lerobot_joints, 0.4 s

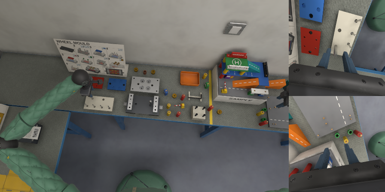R joints 93 85 -78 87 89 -105 -72, 643 -799 173, 0 0 -100, -96 28 0, 44. L joints 93 59 -82 111 -85 99 -44, 720 320 137, 0 0 -100, -99 10 0, 34. Torso joints 498. Base. Camera 280 -7 1248, 35 0 -94, 0 -100 0
{"right_j1.pos": 93.0, "right_j2.pos": 85.2, "right_j3.pos": -78.0, "right_j4.pos": 87.4, "right_j5.pos": 89.4, "right_j6.pos": -104.6, "right_j7.pos": -71.9, "right_grip.pos": 40, "left_j1.pos": 92.6, "left_j2.pos": 59.1, "left_j3.pos": -81.8, "left_j4.pos": 110.5, "left_j5.pos": -85.2, "left_j6.pos": 98.8, "left_j7.pos": -44.0, "left_grip.pos": 31, "t1.pos": 497.5, "forward.pos": 0.0, "left.pos": 0.0, "turn_left.pos": 0.0}

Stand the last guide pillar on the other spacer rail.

{"right_j1.pos": 92.9, "right_j2.pos": 85.2, "right_j3.pos": -78.0, "right_j4.pos": 87.3, "right_j5.pos": 89.3, "right_j6.pos": -104.5, "right_j7.pos": -71.9, "right_grip.pos": 40, "left_j1.pos": 92.3, "left_j2.pos": 60.6, "left_j3.pos": -81.5, "left_j4.pos": 109.7, "left_j5.pos": -85.7, "left_j6.pos": 99.1, "left_j7.pos": -46.3, "left_grip.pos": 31, "t1.pos": 497.5, "forward.pos": 0.0, "left.pos": 0.0, "turn_left.pos": 0.0}
